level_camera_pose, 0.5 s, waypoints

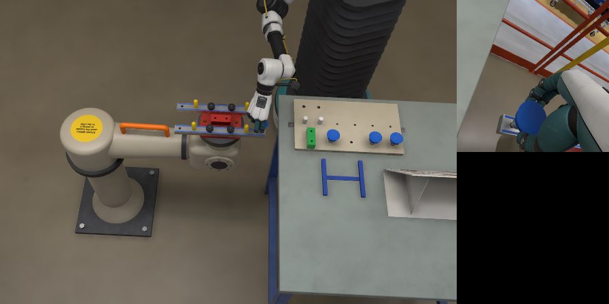R 160 1569 963, 2 100 1, -30 1 -95, 36, tips 15 21 124, 23 72 125, 5 72 125, -10 43 56, -22 42 51. Base. Camera 2524, 2 88 47, 100 -2 0
R540892491502600501470501405036t500500500i500500500m500500500r500500500l500500500 B500500500

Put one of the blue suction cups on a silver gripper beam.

R541894491502600501470501405022t502527492i498486497m500487495r500499500
